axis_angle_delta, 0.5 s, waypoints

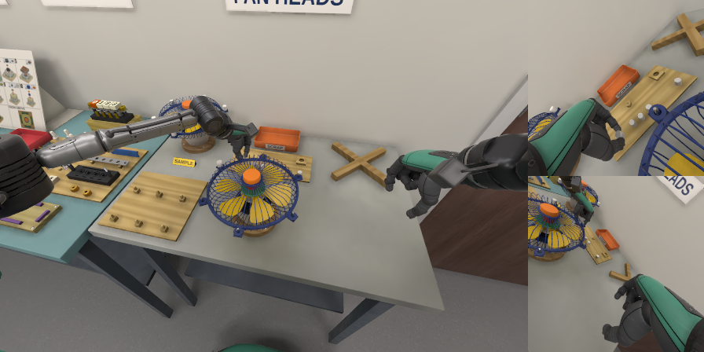R 427 -174 172, -1 0 -100, 91 42 -1, 32, tips 15 14 124, 15 79 125, 6 44 74, -10 40 66, -21 39 60. L 601 203 66, 0 -1 -100, -98 21 0, 2, tips 14 -33 124, 16 -57 125, 7 -44 65, -10 -41 57, -22 -41 52. Base. Head 13 42. Camera 111 19 511, 68 17 -72, 22 -97 -2

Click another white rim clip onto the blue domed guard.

right position: 0.0 0.0 0.0; gripper: 3.3; thumb: 0.0 0.0 0.0; index: 0.0 0.0 0.0; middle: 0.0 0.0 -0.1; ring: 0.0 0.0 0.0; little: 0.0 0.0 0.0
left position: -6.8 0.7 9.2; rotation: 0.00 0.00 -1.00 37.4; gripper: 0.0; thumb: 0.3 -1.7 -0.6; index: 0.2 1.6 -0.6; middle: 0.0 -0.1 -0.2; ring: -0.1 -0.1 -0.1; little: 0.0 0.0 -0.1
base: 0.0 0.0 0.0
